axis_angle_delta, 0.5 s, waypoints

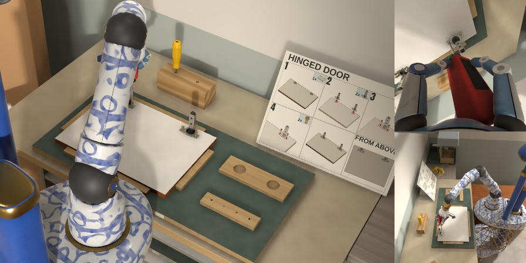R 509 329 187, 23 22 -95, 72 62 32, 43, tips 0 -28 145, 27 16 145, -24 16 145. Base. Camera -597 -817 1411, 57 46 -68, 65 -76 4

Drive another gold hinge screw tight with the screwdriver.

position: 0.0 0.0 -0.7; rotation: 0.00 -0.01 -1.00 0.5; gripper: 2.8; thumb: 0.0 2.1 -1.0; index: -4.3 -1.5 -2.8; middle: 4.1 -1.6 -2.7
